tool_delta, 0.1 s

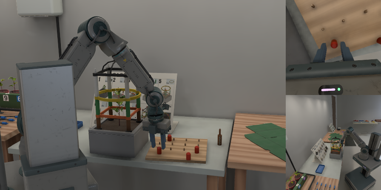R 51 576 1425, 7 99 13, 88 0 -47, 36. Base. Camera 1367, -1 24 97, 100 3 0

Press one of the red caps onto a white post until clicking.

R498500511500500500500
